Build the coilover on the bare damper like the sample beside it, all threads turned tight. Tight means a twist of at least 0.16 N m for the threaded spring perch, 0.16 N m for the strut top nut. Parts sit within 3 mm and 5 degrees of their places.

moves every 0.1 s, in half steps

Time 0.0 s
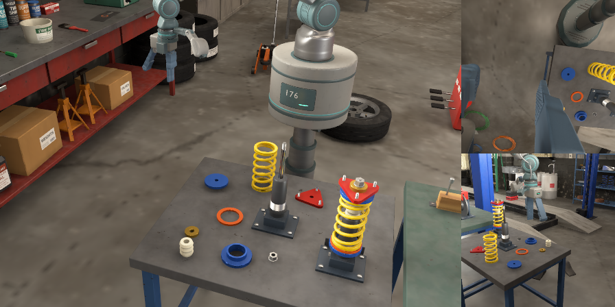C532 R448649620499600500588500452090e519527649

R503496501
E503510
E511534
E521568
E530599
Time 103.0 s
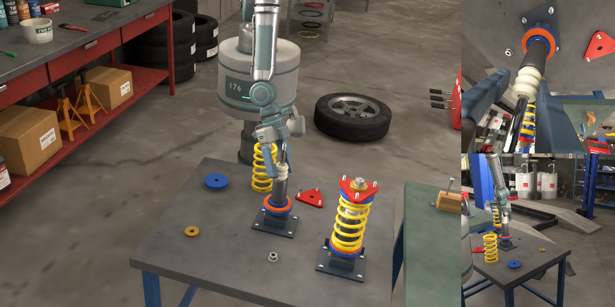C532 R549689535533585459578500562054e528548603

hold
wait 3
R499496504
R501494506
R500488510
R498480516
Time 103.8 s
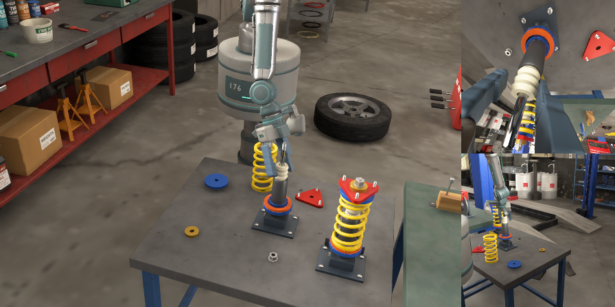C532 R549688536533585459578500562054e528547603

R490462525
R481452536503500500488
R474464556510500500500
R471484576516498502500
R469506592523498503500
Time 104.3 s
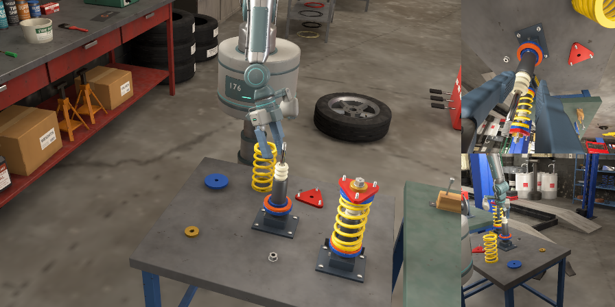C532 R543680550532588466578496563042e525537610

R468522601528500504500
R468530606528498503500
R468530608528496503500
R469528604529496504500
R473526596529496504500
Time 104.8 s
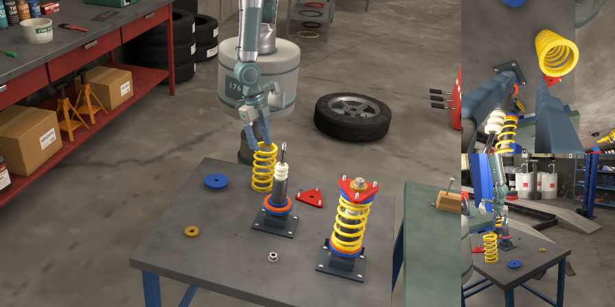C532 R534688577530595490577482561042e519536612

R479520574523496502500
R487512549516496502500
R491504526
R497500510503498502500
hold
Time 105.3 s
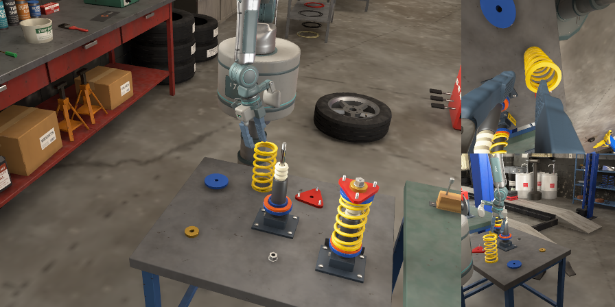C532 R531690586529596501576477561042e517537611

hold
hold
hold
R500504503
R502512501
R502522501
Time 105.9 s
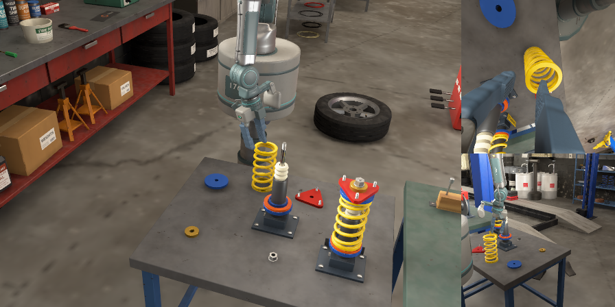C532 R532692585528596501576477561042e517538610

R502528501
R502534501
R503534502
R503530502
R500526503
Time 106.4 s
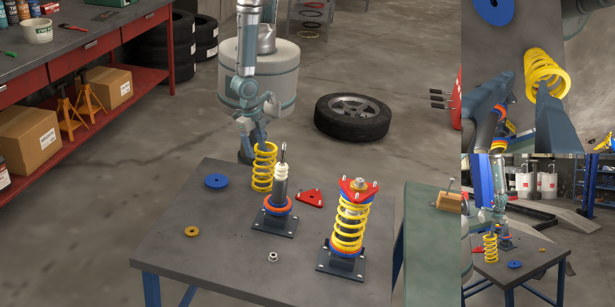C532 R532701585529596501576477561042e517546605

R500518503
R499510502
R497504500
R494500498500502500460
R494496498500500500460
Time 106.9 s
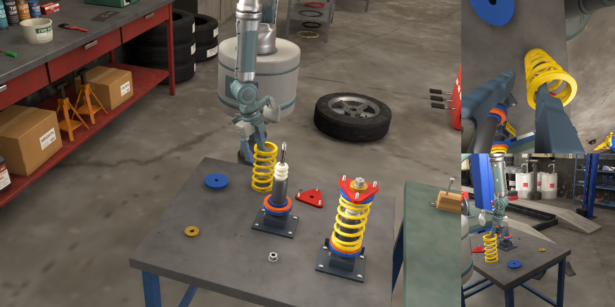C532 R532704585528596501576477561042e516549603

R497496500500500500460
R499498502500500500463
hold
hold
R500498503
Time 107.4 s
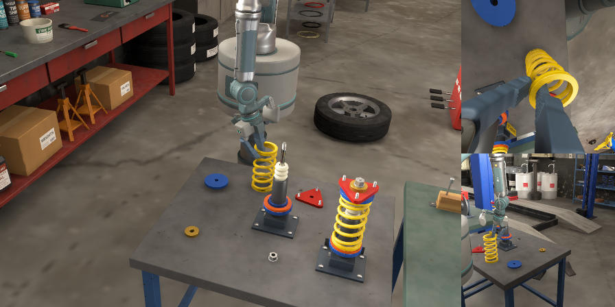C532 R532704584528596501576477561014e516549603

hold
hold
R500494503
R500492503
R500484503
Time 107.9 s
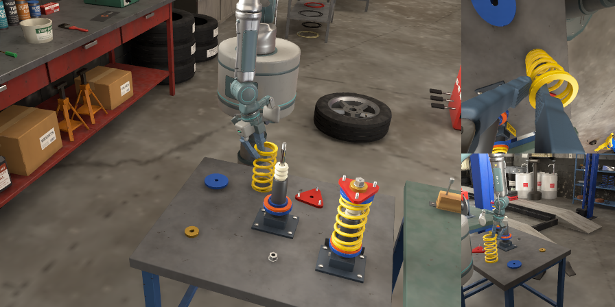C532 R532704584528596501576477561014e516549603

R500474503
R500462500500502497500
R501446496
R502434487500502497500
R504428481501504498500
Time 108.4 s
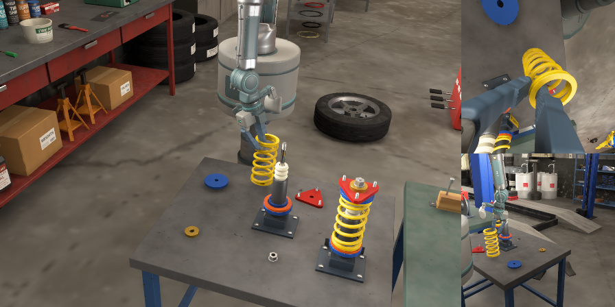C532 R532692582528596500577477560014e518541608

R507422473501506498500
R507414469500506497500
R508410467499506497500
R508410467499506497500
R507412467498506499500
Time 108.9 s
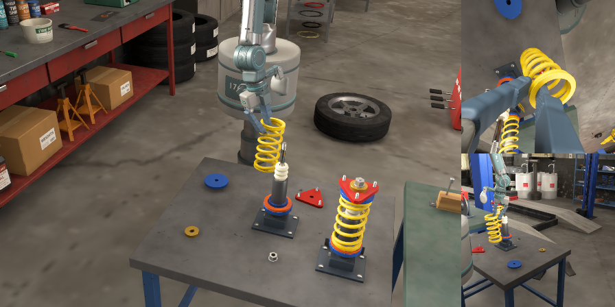C532 R534671573528596499580477555014e521527619

R509412468498506499500
R508412468499506497500
R508412467499506497500
R508412467499506497500
R508410466499506497500
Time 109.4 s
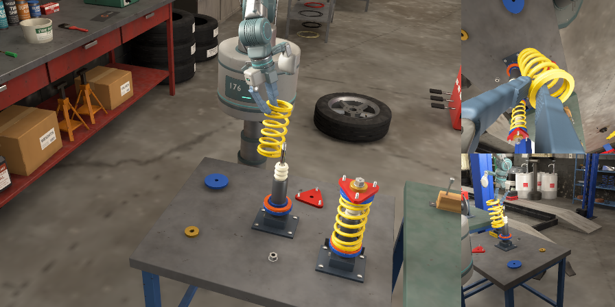C532 R537648563528596497583477550014e524518630

R508410465499506497500
R507412467499506497500
R506412467498506499500
R507414465498506499500
R504422460498506499500
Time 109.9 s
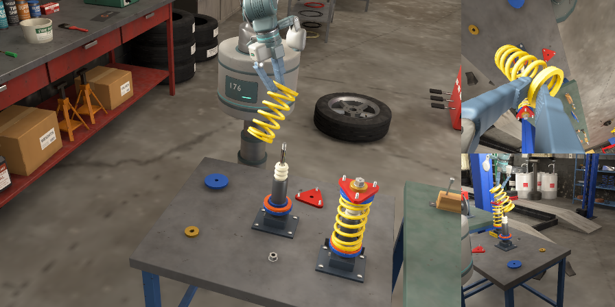C532 R539626553529596496586476545012e526513636

R503434453498506499500
R500450443497506501500
R496466437497506503500
R494484438497506503500
R493498445497506503500
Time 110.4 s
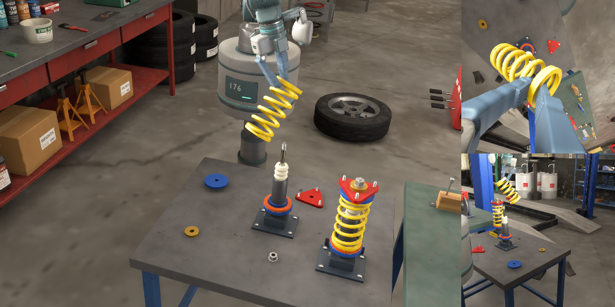C532 R539618537527596494589477540011e526518629

R493506460
R493506474497502501500
R496502488
R498500499
R499496504
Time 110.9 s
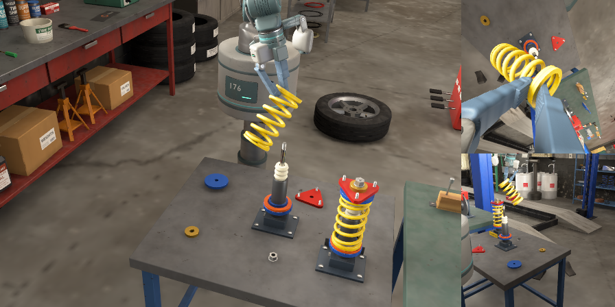C532 R538621531527596493589477539011e526522624

hold
hold
R497490503
R499486504500502500500
R499480504501502496500
R499476504504502491500
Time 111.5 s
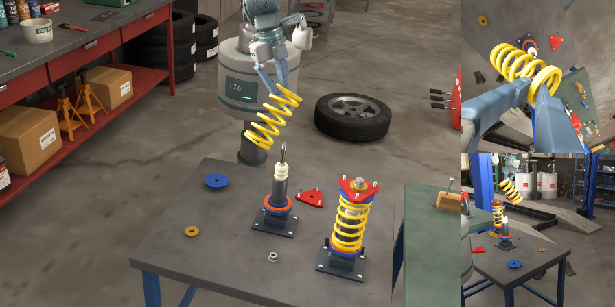C532 R538620531530595495589474538011e525523623

R498476506505504487500
R497476508506506485500
R497476508507506486500
R498480506508506484500
R499486504508506482500
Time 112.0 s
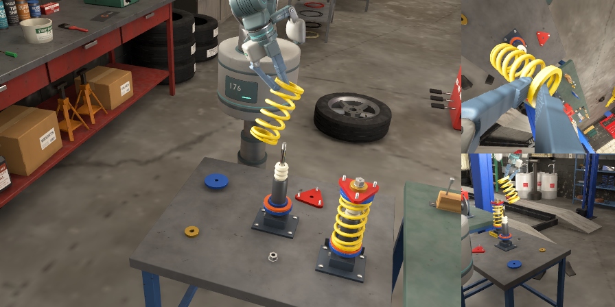C532 R538616532545589500585458531011e521525621

R496490505508506481500
R498494508507506481500
R498494508507506481500
R497496505507506481500
R497496505506506481500
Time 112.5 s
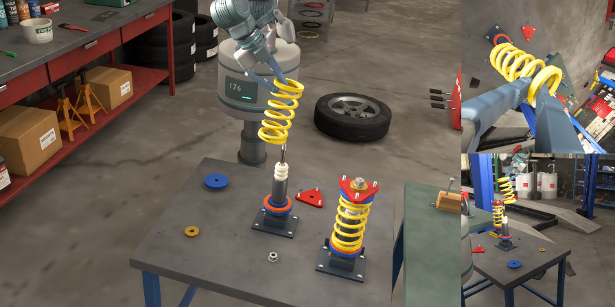C532 R538617532561579503577440522011e516529618

R497496505506504481500
R498496508506504481500
R499496506506506481500
R497494506505506483500
R497496506504504484500
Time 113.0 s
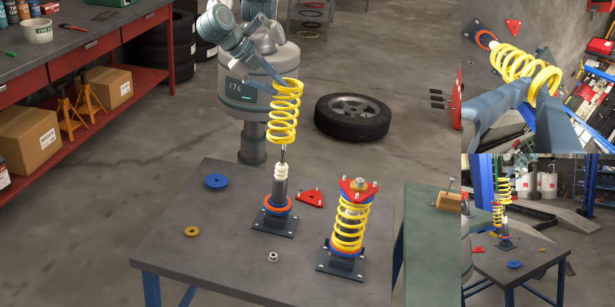C532 R538618533573568504567427515011e511533615

R497494506504502486500
R497494504503502490500
R498494504503502494500
R499492506500500496500
R499492506500500496500
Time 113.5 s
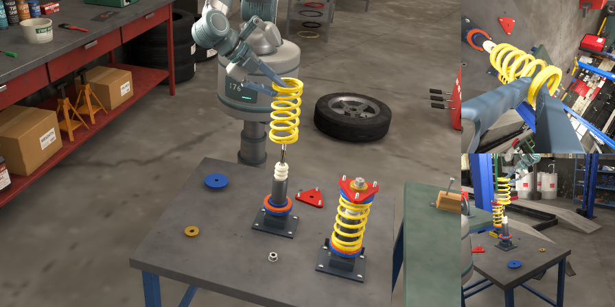C532 R538618533577563505562423513011e509535614

hold
hold
R498496502
R500500504500500496500
R500508504
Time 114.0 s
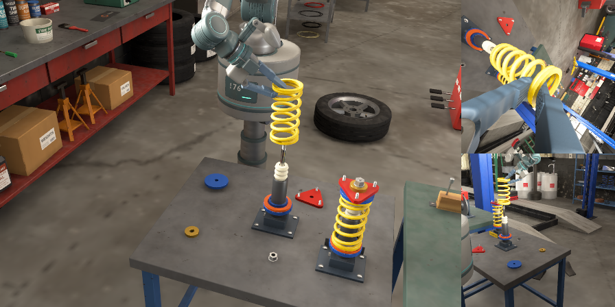C532 R538619533578562505561422513011e509536613

R500518504
R500530504
R499542506500500496500
R500552504
R498558504
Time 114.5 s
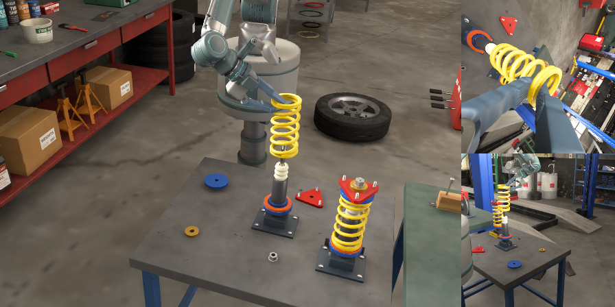C532 R538632533579562505561422513011e508541610

R498562504
R498562504
R498562504
R498560504
R499554506
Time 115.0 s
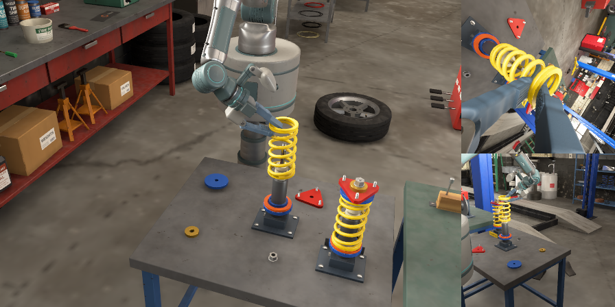C532 R538651533579562505561422513011e506552604

R499548506
R500538504
R498526504
R498514504
R498506504
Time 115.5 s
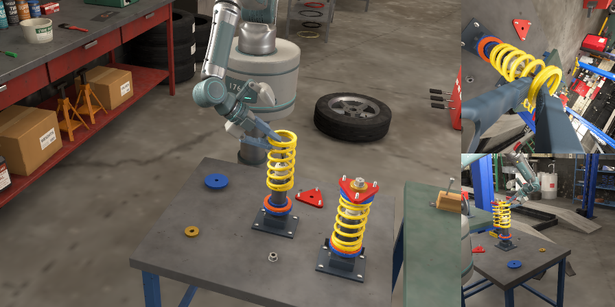C532 R538661533578562505561422513011e506558601

hold
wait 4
R500490504
hold
hold
hold
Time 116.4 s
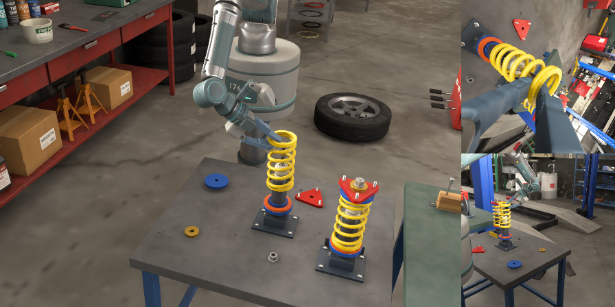C532 R538661533578562505561422513011e506559601

R498496504
R498500504
R498506504
R498512502
R498518502
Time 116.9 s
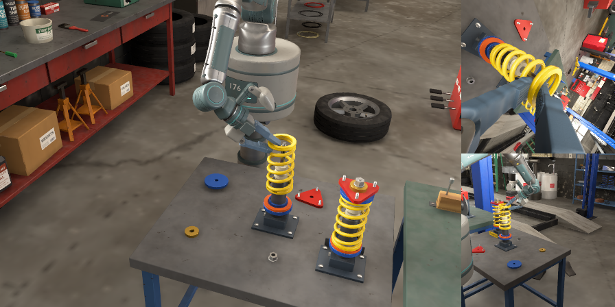C532 R538664533578562505561422513011e505561600

R498520504500500496500
R498520504
R498522504
R498522504
R500520504
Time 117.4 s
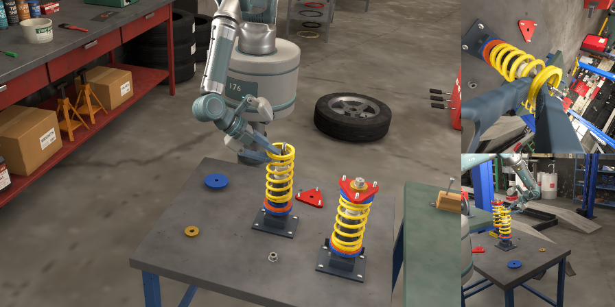C532 R538672533579561505560421513011e505567598

R500514504
R498504502
R498498504
hold
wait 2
R500494502
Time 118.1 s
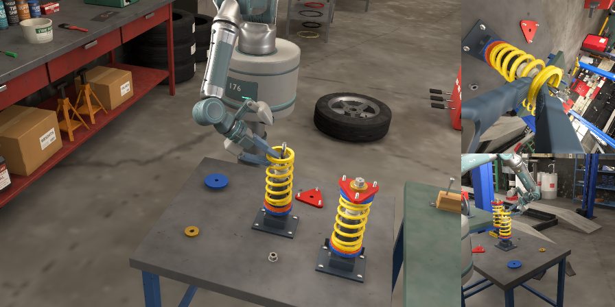C532 R538675533579561505560421512011e504569597

hold
R500498502
R500500502500500500500
R500502504
R500500504
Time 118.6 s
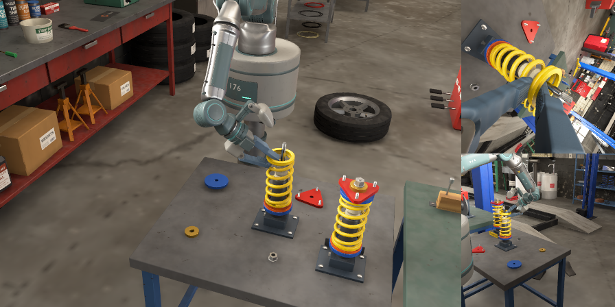C532 R538677533578562505561422512011e505570597

R500502504
R498502502
R498500502
R498498504
R500500504
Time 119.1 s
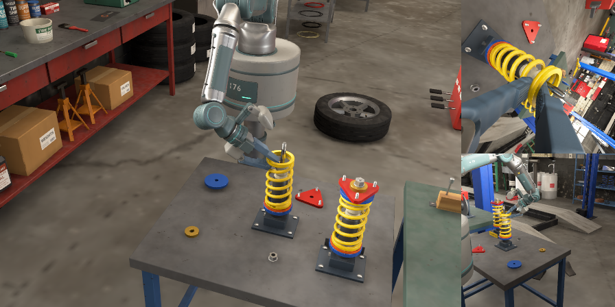C532 R538678533578562505561422512011e505572596

R500500504
R498494502
hold
R500494504
hold
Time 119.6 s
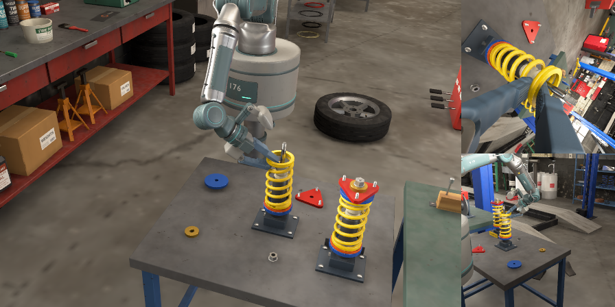C532 R538678533578562505561422512011e505572596

hold
hold
R500496504500500500510
R500494504500500500504
hold
R498500504
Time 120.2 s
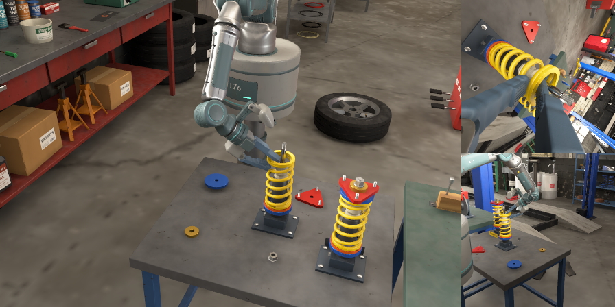C532 R538677533578562505561422513015e505571596

R498500502
hold
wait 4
R496498504
R494496503500500500504
R492494503
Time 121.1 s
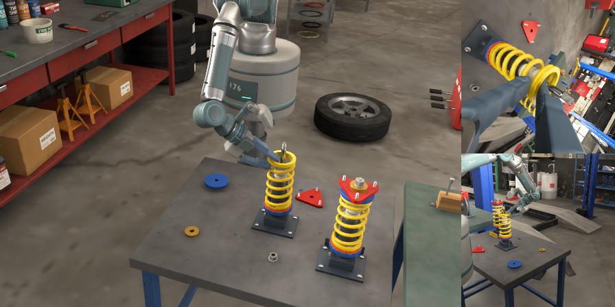C532 R538677533578562505561422513019e505571596

R492494503500500500509
R492492503
R492490501500500500506
R492488501
R492486503
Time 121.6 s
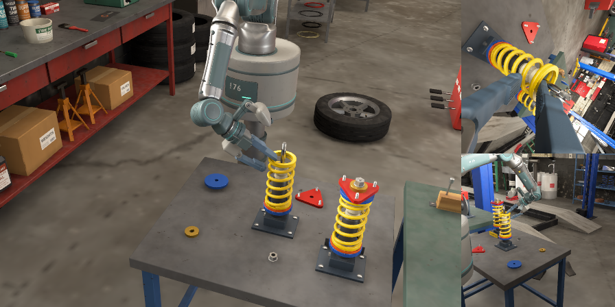C532 R536675533579562506561422512030e504571597

R490484503
R486484502
R484480502
R483478504
R483478504
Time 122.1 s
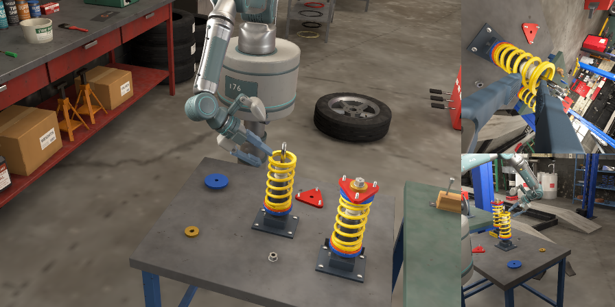C532 R532671533578562505561422512030e502568598

R484480502
R488486501
hold
hold
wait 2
R496492503
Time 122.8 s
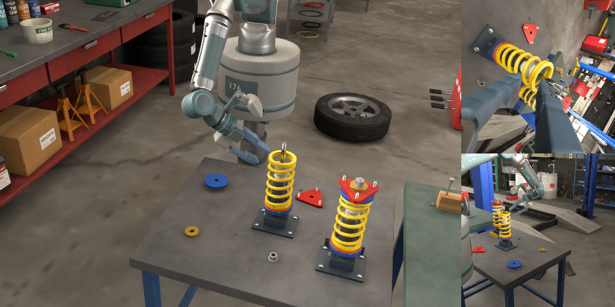C532 R530669533578562506561422512030e501567599

R490486503498502502500
R483480504498504504500
R479478508499506508540
R475484511499512514540
R474490516498520522540
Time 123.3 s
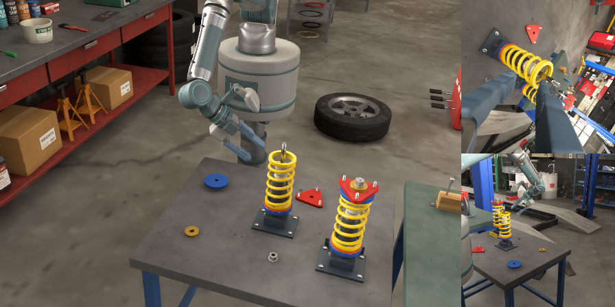C532 R525665533575567500566426510051e500560602

R476496522498524528539
R477502525497526532500
R476508524501526534500
R478508526506526536500
R477508527508528535500
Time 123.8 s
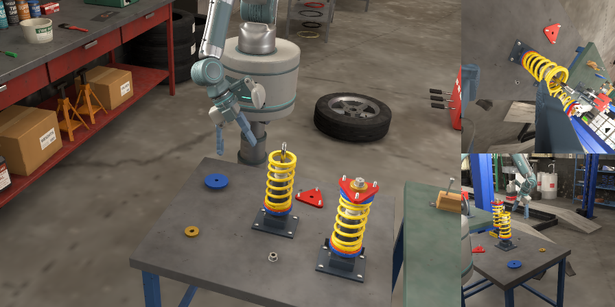C532 R519667539550585485585448491090e505541610

R478508526506530536500
R479506527505528532500
R478506527505528528500
R478514530504528524500
R479524534502526523500
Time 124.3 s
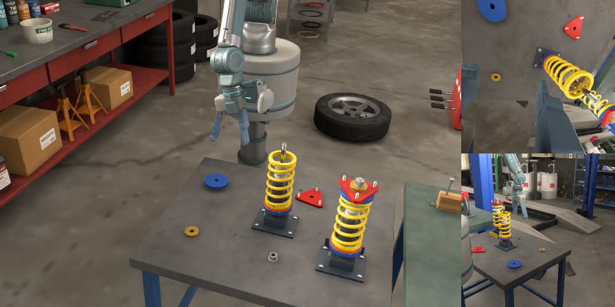C532 R513670546520596480590474464090e513532616

R479538542500524520500
R482548545498522519500
R485546540495516516500
R490538531494510513500
R492532526493508511500
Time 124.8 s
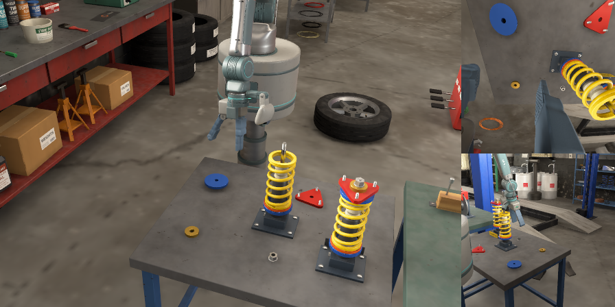C532 R509682555501597475585486449090e516534614

R490532525493508512500
R489536531493508512500
R487556542492510510500
R486574554488514508500
R483584559486516508500
